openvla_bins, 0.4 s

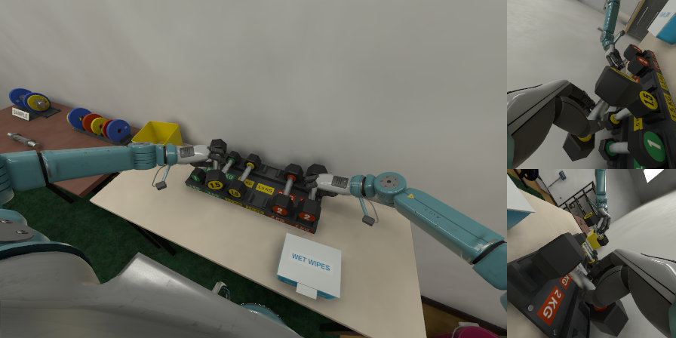R 205 73 638, -24 29 93, -88 -46 -8, 17, tips 17 29 125, 22 60 124, 4 61 124. L -127 -23 642, 47 21 86, -85 38 37, 16, tips 17 -31 125, 22 -61 124, 5 -63 124. Base. Head 23 49. Camera 620, 0 -66 -75

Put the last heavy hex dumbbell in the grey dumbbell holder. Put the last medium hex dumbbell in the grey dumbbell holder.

128 128 128 128 128 128 5 128 128 128 128 128 128 128 128 128 186 124 128 126 156 177 3 128 128 128 128 128 128 128 128 128 128 128 128 128 128
